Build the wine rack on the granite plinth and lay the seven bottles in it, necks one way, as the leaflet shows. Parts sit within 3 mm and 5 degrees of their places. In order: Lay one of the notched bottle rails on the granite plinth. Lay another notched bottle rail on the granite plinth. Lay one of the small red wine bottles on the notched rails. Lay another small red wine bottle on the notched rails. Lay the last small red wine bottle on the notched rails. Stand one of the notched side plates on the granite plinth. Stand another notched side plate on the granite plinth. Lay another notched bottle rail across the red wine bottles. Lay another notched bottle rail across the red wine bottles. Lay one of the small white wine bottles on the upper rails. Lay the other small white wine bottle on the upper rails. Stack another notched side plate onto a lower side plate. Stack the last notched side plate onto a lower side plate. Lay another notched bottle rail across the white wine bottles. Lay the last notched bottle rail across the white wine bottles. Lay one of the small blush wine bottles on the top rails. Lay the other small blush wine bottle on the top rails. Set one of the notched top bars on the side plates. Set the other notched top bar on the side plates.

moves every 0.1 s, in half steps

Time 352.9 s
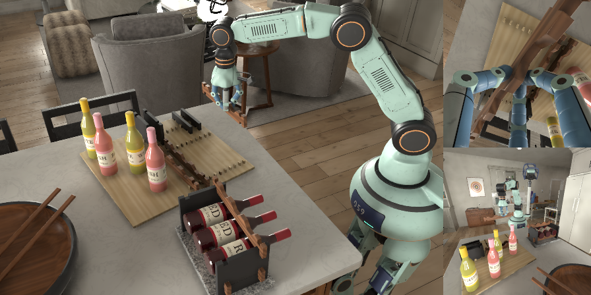C537 R500674538502600501413502451005t500485645i505507642m495507642e583601515

B500530500
B500532499
B500533499
B499535500
B499536500
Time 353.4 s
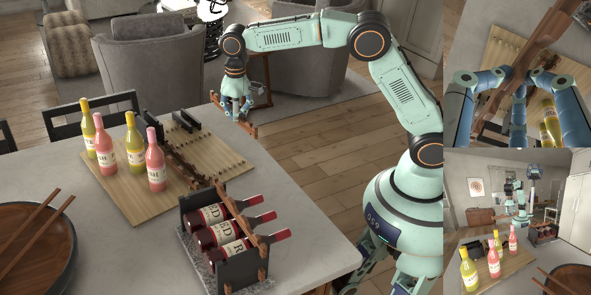C537 R508674521502600501413502451005t500485645i505507642m495507642e590601499

B499537500
B500537500
B500538500
B500539500
B499540500
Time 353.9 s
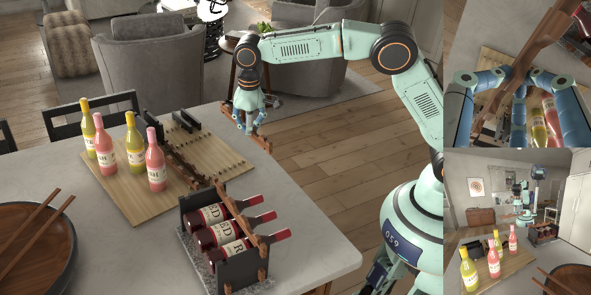C537 R517674503502600501413502451005t500485645i505507642m495507642e599601481

B499540500
B500540500
B500540500
B500539499
B499538499
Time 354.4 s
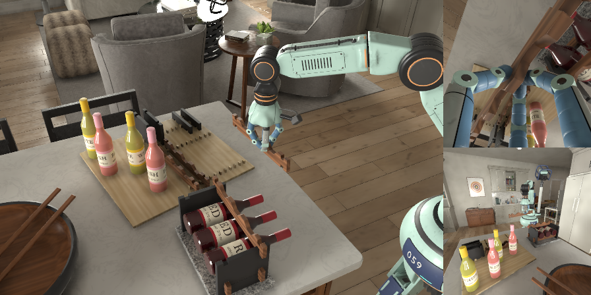C537 R525674485502600501413502451005t500485645i505507642m495507642e609601461

B499538500
B499537500
B500536500
B500535500
B500533500
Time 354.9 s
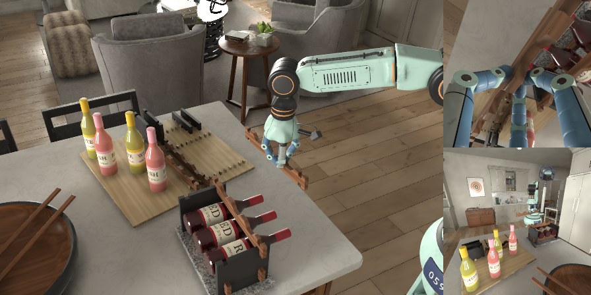C537 R535674465502600501413502451005t500485645i505507642m495507642e618601443

B500531500
B499529500
B499527500
B500526500
B500523500
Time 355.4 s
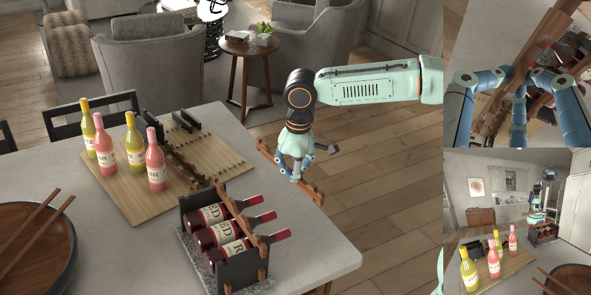C537 R542674453502600501413502451005t500485645i505507642m495507642e625601429

B500521500
B500518499
B500515499
B500513500
B500511501
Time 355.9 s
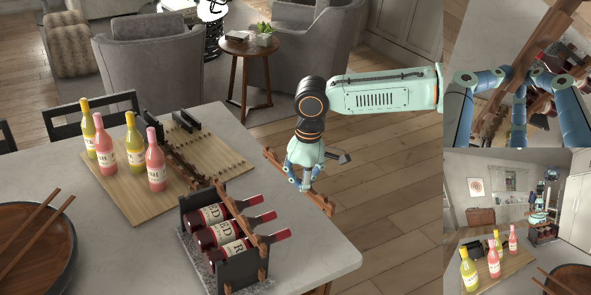C537 R546674443502600501413502452005t500485645i505507642m495507642e629601421

B500508500
B500505500
hold
B505500500
B516500500
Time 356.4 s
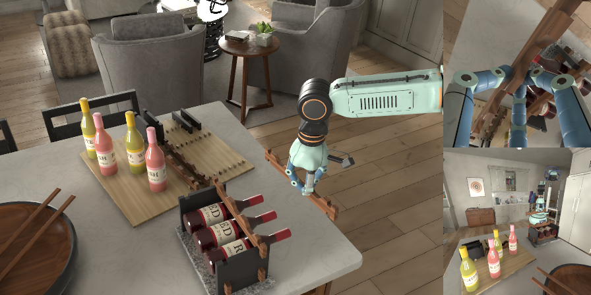C537 R547674441502600501413502451005t500485645i505507642m495507642e629601419

B530501500
B542502500
B552502500
B558502500
B563503500
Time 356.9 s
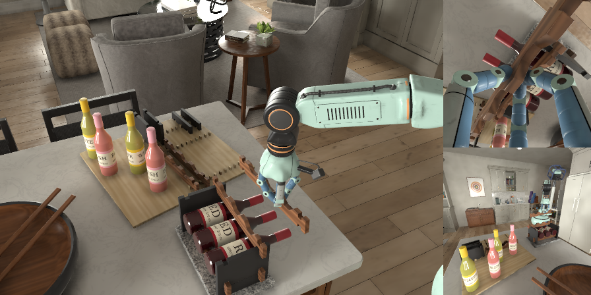C537 R526674430502600501413502451005t500485645i505507642m495507642e608601408

B563503500
B562502500
B558502500
B552502500
B542502500
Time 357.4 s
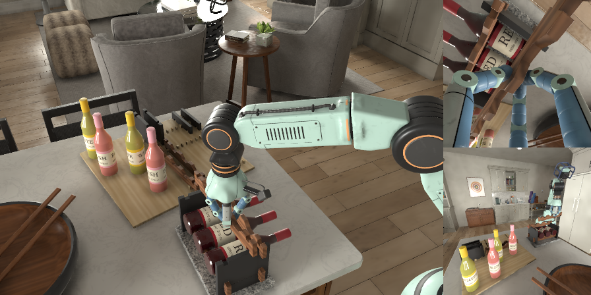C537 R499675416502600501413502451005t500485645i505507642m495507642e580601393

B531501500
B518501500
hold
hold
R509500516500504500500 B500500500
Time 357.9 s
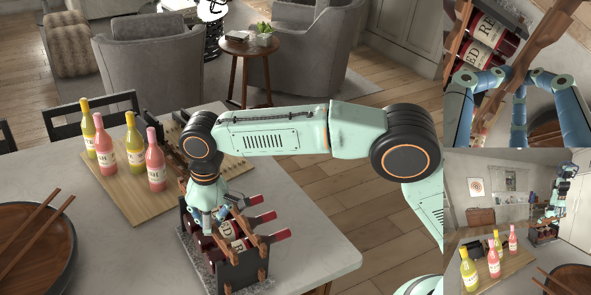C537 R489675411502600501413502451005t500485645i505507642m495507642e572601389

R508506529502508499500
R507522527502508499500
R510532522502506499500
R513532515500504500500
R507526510
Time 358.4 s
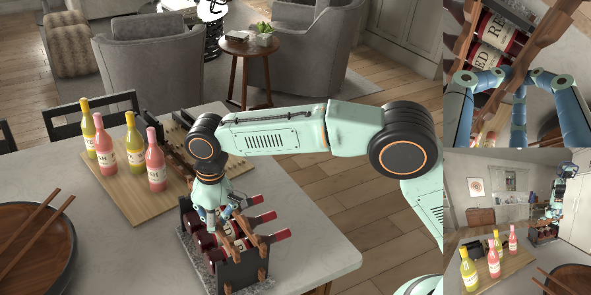C537 R492680417503600501410503457005t500485645i505507642m495507642e572601391

R501514504
R500506500
hold
hold
R490508514502500503500
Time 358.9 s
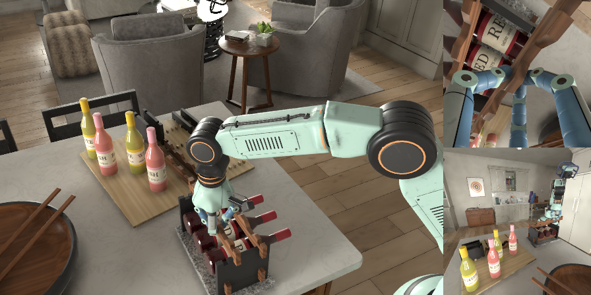C537 R492683417503600501410503457005t500485645i505507642m495507642e571601391

R479518529505500507500
R473530535506498508500
R478538532506498508500
R488538521
R497532507
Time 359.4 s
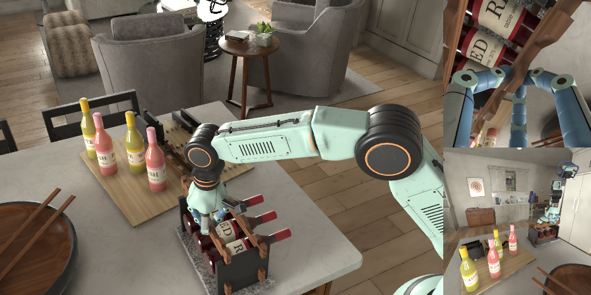C537 R486691425497600505410500456005t500485645i505507642m495507642e568605394

R500518500
hold
hold
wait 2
R499500503
R499504503
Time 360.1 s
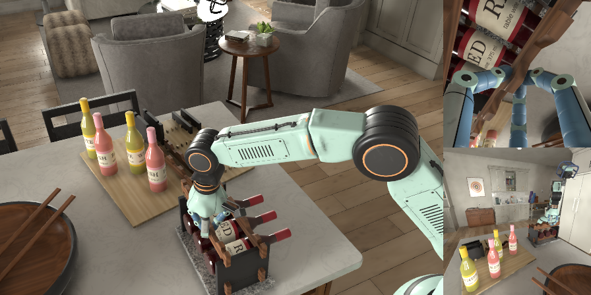C537 R486693425497600505410500456005t500485645i505507642m495507642e567605394

R501508502
R500510500
R500510500
R500510500
R500508500
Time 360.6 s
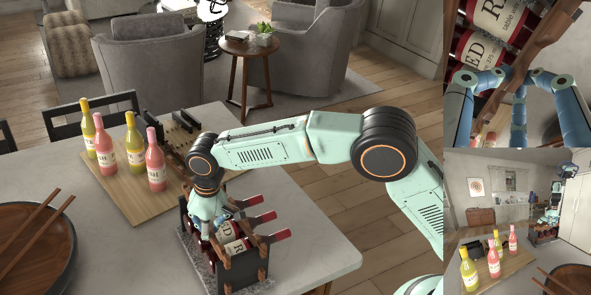C537 R486696425497600505410500456005t500485645i505507642m495507642e566606395

R500508500
R500510500
R500510500
R500500500
hold
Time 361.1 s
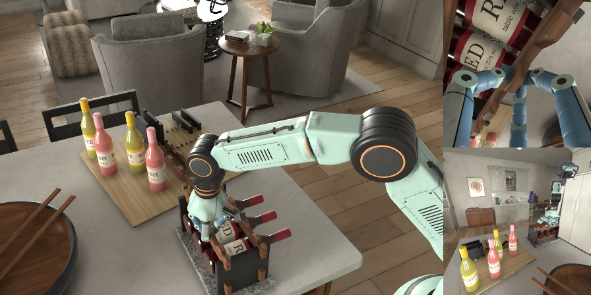C537 R486696425497600505410500456005t500485645i505507642m495507642e566606395

Ri475481475
hold
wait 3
R500500500502498499500
R502500499
R503500501
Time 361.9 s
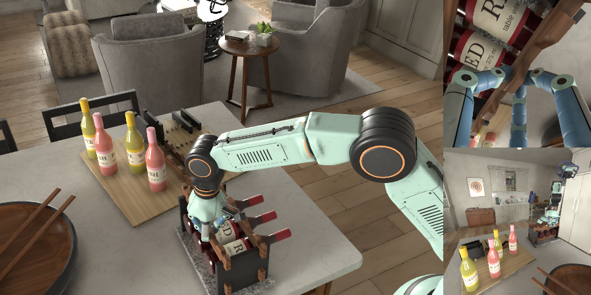C537 R486696425498600506410500456005t500485645i505507642m495507642e566606394

hold
hold
R498500501
R496500501
hold
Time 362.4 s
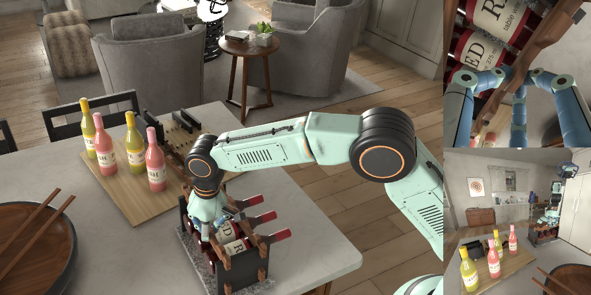C537 R486697425498600506410500456005t500485645i505507642m495507642e566606395

R496500498
R498500497
hold
R501502497
R500502500
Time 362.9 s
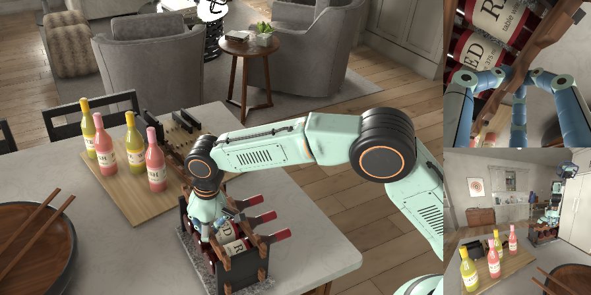C537 R486697425498600506410500456005t500485645i505507642m494507642e566607394

R500502500
R500506500
R500508500
R500508500
R500508500
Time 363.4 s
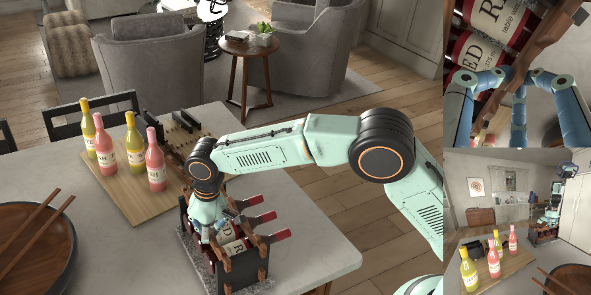C537 R486699425498600506410500455005t500485645i505507642m495507642e566607395

R500510500
R500508500
R500500500
hold
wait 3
Rt500517491i485489488m516489488
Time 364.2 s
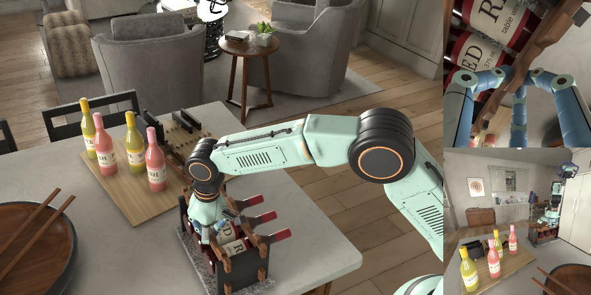C537 R486699425498600506410500455005t500485645i505507642m495507642e566607395

Rt500502499i498499499m502499499
Rt500498500i502501500m498501500
Rt500496500i503502500m497502500
hold
hold
Rt500501500i501500500m499500500
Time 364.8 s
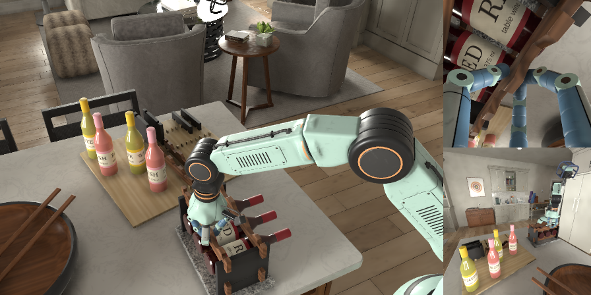C537 R486699425498600506410500456013t500481645i508509642m492509642e565607395

Rt500501500
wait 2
R500480500t500489500i512506502m488506502
R499458498t500476501i526512504m475512504
R491444484499500506500t500472501i530514504m470514504
R482442466498500508500i523511502m477511502
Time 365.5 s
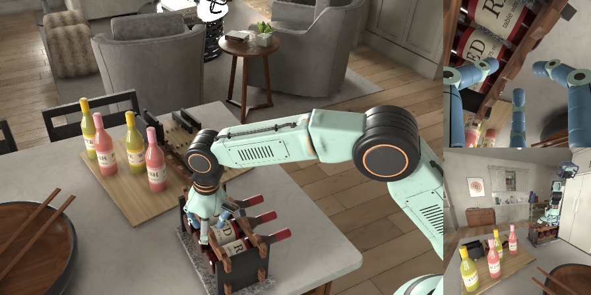C537 R486693425497600506410500456045t500466646i523516645m476516645e568605394

R471446447497500514500i513506500
R461454432496500519500i506502500m494503500
R457462423496500522500t500499500i503501500m497501500
R457468423496500522500t500499500
R458470429498500521500
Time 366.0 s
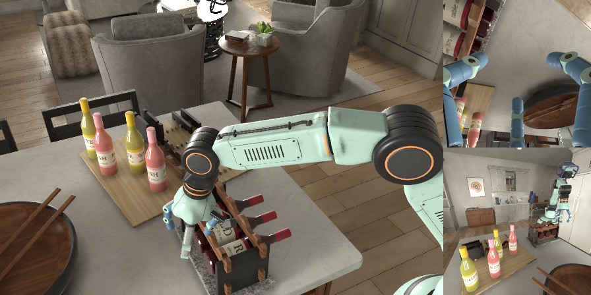C537 R475679406479598503412482456081t500452647i542524646m458525647e572600386

R465476439497500517500
R472482452497500514500
R479488466498500511500
R490494482
hold
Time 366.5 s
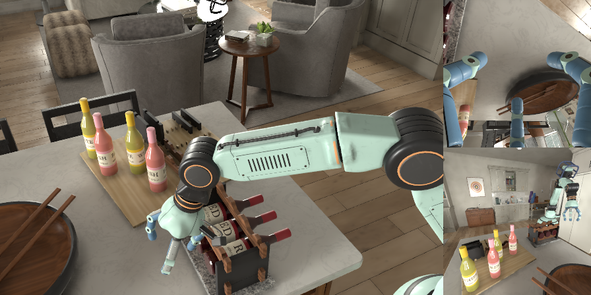C537 R468675394468595501414472456081t500451647i542524646m458525647e573599382

hold
hold
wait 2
B494500500
B482499500
R504498502 B469498501
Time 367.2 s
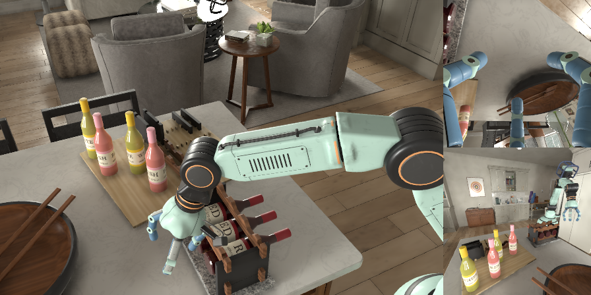C537 R470675395469595501414472456081t500451647i542524646m458525647e576599383

B458497501
B449497501
B442497500
B437496501
B436496501
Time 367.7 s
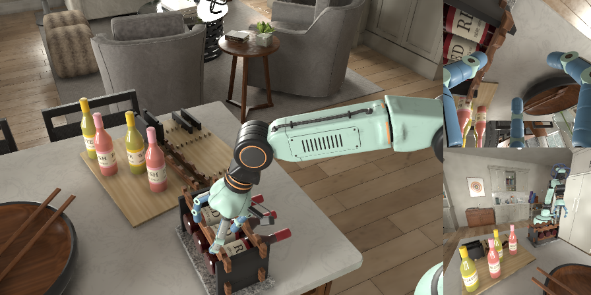C537 R495675408468595501415472456081t500451647i542524646m458525647e600599397

B438496501
B442496501
B448497501
B457498500
B467498500
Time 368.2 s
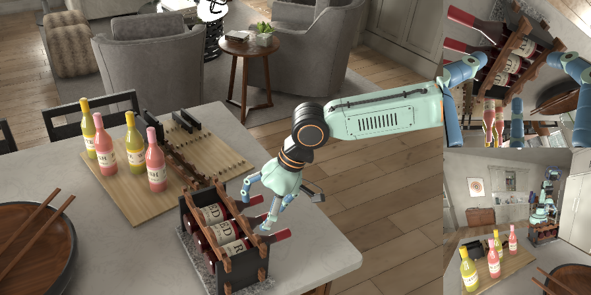C537 R520674422468595501415472456081t500451647i542524646m458525647e627599411

R496502498500500500500 B480498500
B492499500
hold
B501498500
B501495500
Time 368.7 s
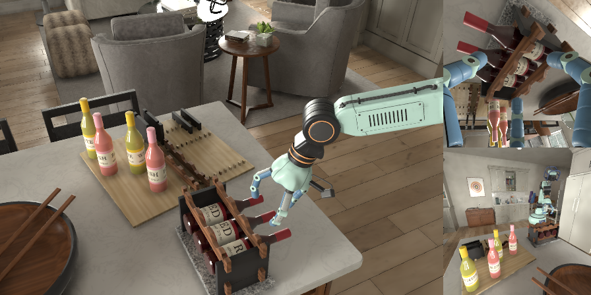C537 R526674425468595501415472456081t500451647i542524646m458525647e631599414

B500492500
B499490500
B499488500
B500486500
B500484500
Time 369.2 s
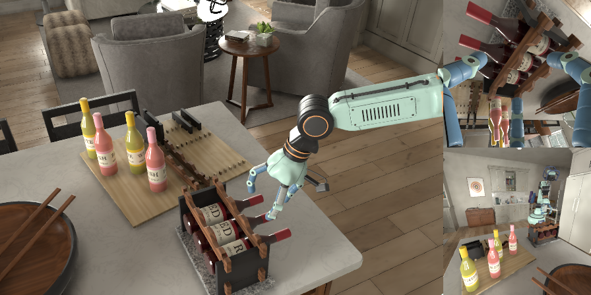C537 R524674430468595501415472456081t500451647i542524646m458525647e629599419

B500482500
B500480500
B500478500
B500477500
B501475500
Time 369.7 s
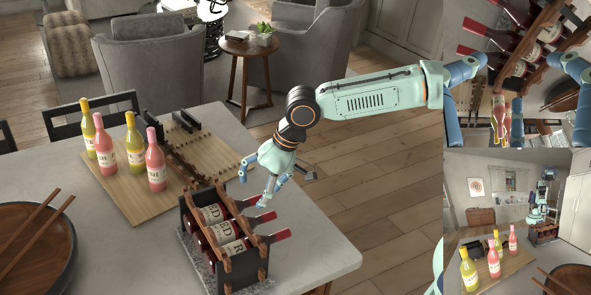C537 R519675441468595501415472456081t500451647i542524646m458525647e624599429

B501473500
B500471501
B500469501
B500468500
B500467499
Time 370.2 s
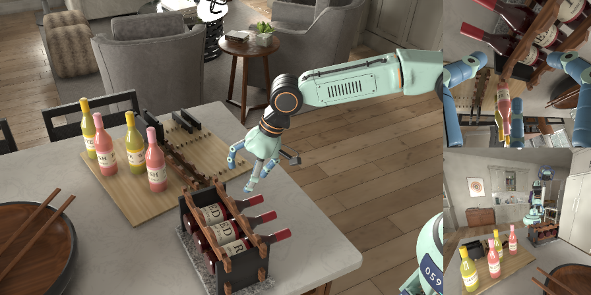C537 R512674455468595501415472456081t500451647i542524646m458525647e617599444

B501466500
B501465500
B500464500
B500463500
B501462500
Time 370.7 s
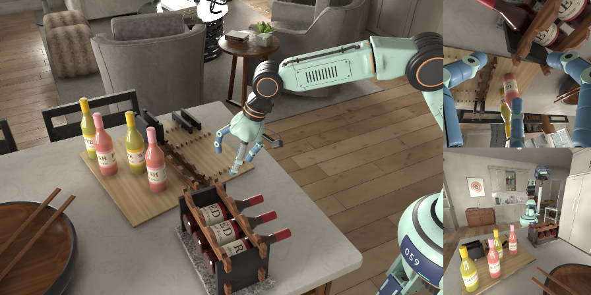C537 R504675470468595501415472456081t500451647i542524646m458525647e608599461

B501461500
B500460500
B500459500
B500459500
B501459500
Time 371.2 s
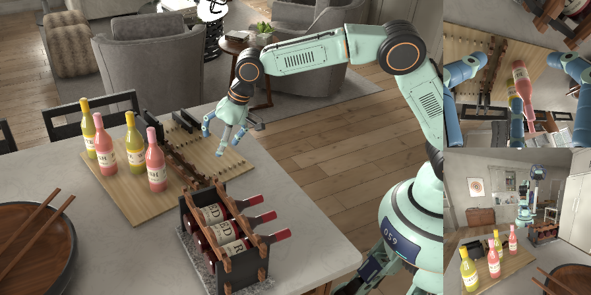C537 R495674490468595501415472456081t500451647i542524646m458525647e599599480

B501460500
B501460500
B500460501
B500460501
B500460500
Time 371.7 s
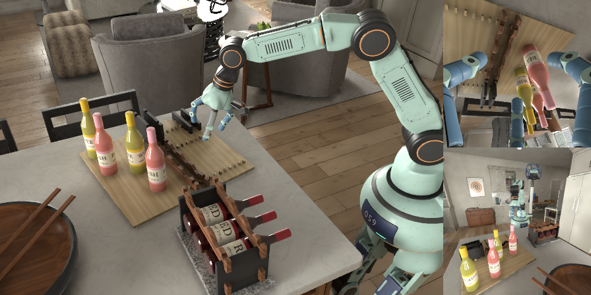C537 R484675511468595501415472456081t500451647i542524646m458525647e589599500

B501460500
B501461500
B500462500
B500463500
B500464500
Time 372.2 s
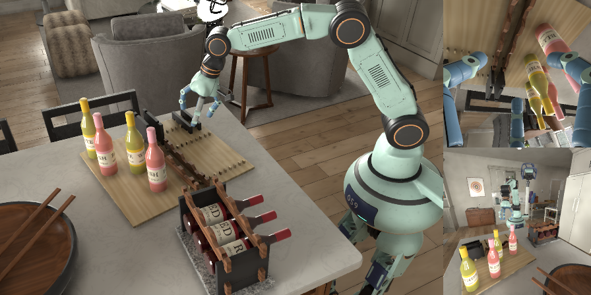C537 R474675530468595501415472456081t500451647i542524646m458525647e579599519

B500465500
R499500498 B501466500
B501467500
B500468500
B500470500
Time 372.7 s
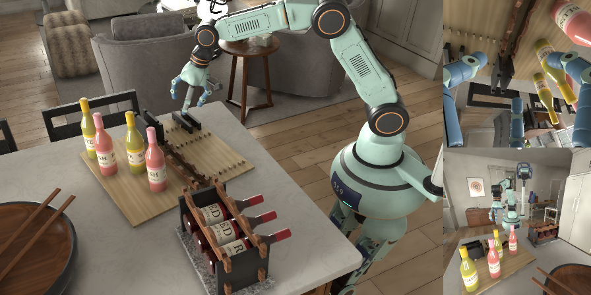C537 R466675546468595501415472456081t500451647i542524646m458525647e571599535

B500472500
B500474500
B500475500
B501476500
B501478500
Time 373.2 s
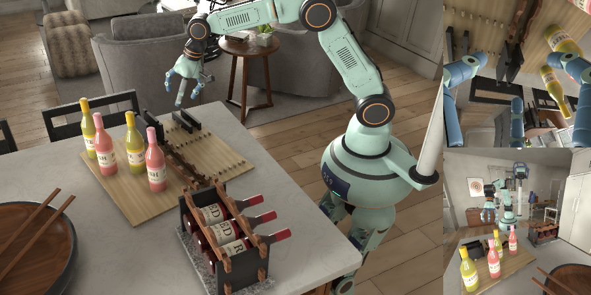C537 R460674559468595501415472456081t500451647i542524646m458525647e565599548

B500481500
B500483500
B500484500
B500486500
B500488500
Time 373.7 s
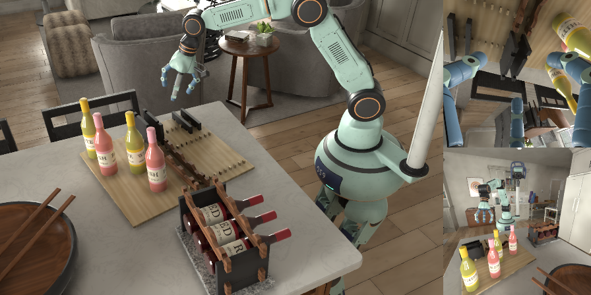C537 R456674567468595501415472456081t500451647i542524646m458525647e561599556

B500491500
B500493500
B500495500
B500497500
hold
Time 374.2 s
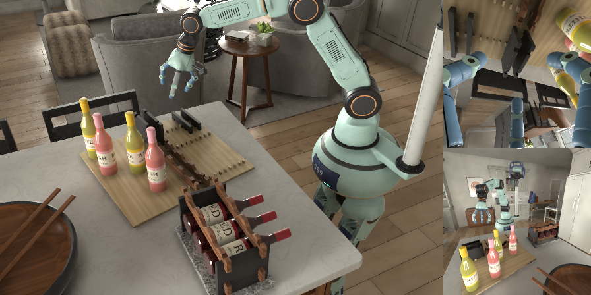C537 R454675571468595501415472456081t500451647i542524646m458525647e559599559

hold
R490500482499500503500
R476500465499500506500
R465500449498500511500
R459498436497500514500
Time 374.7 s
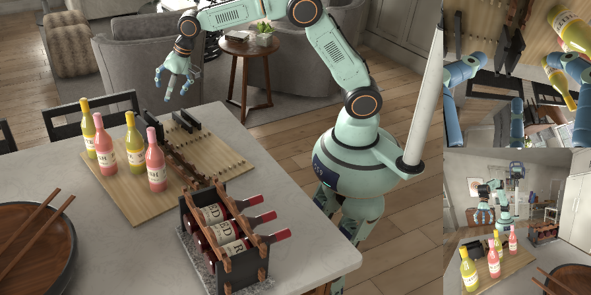C537 R449675564464593500416468456081t500451647i542524646m458525647e557600557

R458498425497500517500
R456500419496500519500
R458504425496500519500
R464508437497498517500
R472514456496498512500
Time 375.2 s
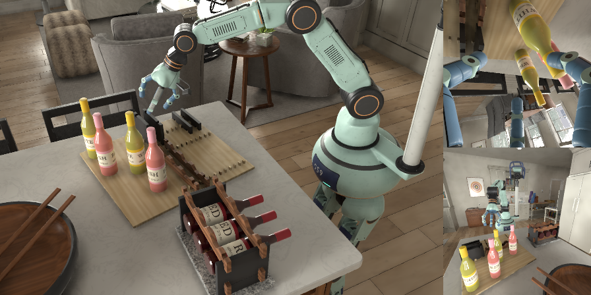C537 R438675544450587497422454457081t500451647i542524646m458525647e554602551

R480518475498500508500
R489512491
hold
hold
R502500499
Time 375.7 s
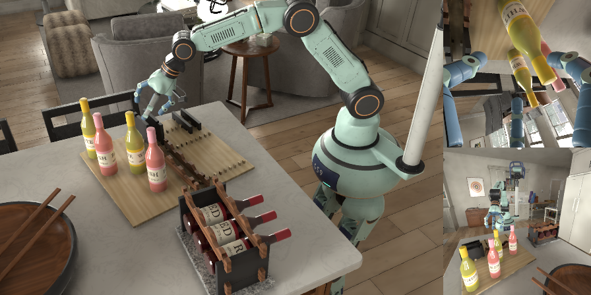C537 R435677541447585497424451457081t500451647i542524646m458525647e553604549

R499504498
R493516490498500501500
R489532481
R483550473
R476562473498498501500
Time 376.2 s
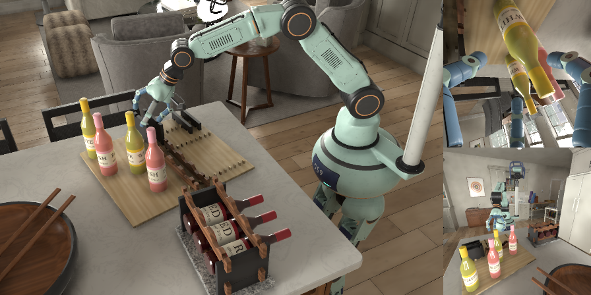C537 R433684537447585496424451458081t500451647i542524646m458525647e550607548

R468566481
R461564493
R464558498
R470548499
R477536499
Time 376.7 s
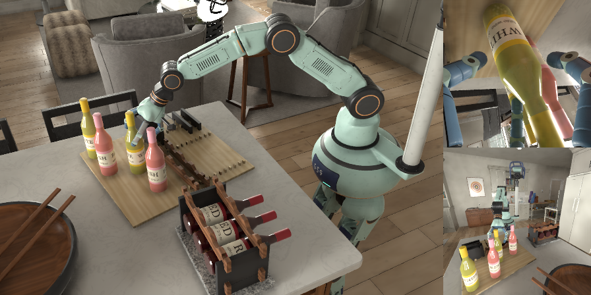C537 R424700534447585495425450457081t500451647i542524646m458525647e539618546

R482528498
R490514500
R497504499
hold
hold
Rt500505500i496497500m504497500
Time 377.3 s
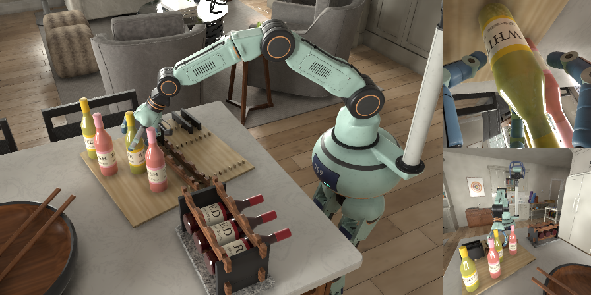C537 R422704534446584495425450457081t500451647i542524646m458525647e537622546

hold
Rt500505500i496497500m504497500
Rt500505500i496498500m504498500
Rt500505500i496498500m504498500
Rt500505500i496498500m504498500
